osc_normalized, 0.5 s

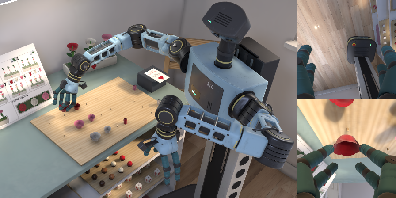R 548 -456 876, 49 11 -86, -21 98 0, 40, tips 18 -28 131, 19 29 131, -19 24 130, -19 -24 131. L 447 233 1110, 0 0 -100, 0 -100 0, 112, tips 19 66 131, 19 -66 131, -19 -66 131, -19 66 131. Base. Camera 960 917 2012, -43 -67 -61, -87 49 8

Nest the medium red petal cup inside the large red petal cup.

[-0.209, -0.435, 0.359, 0.003, -0.032, -0.538, 0.54, 0.000, 0.000, 0.000, 0.000, 0.000, 0.000, 0.000, 0.000, 0.000, 0.000, 0.000, 0.000, -0.002, 0.000, 0.001, 0.000, 0.000, 0.000, -1.00, 0.000, 0.000, 0.000, 0.000, 0.000, 0.000, 0.000, 0.000, 0.000, 0.000, 0.000, 0.000, 0.000, 0.000, 0.000]
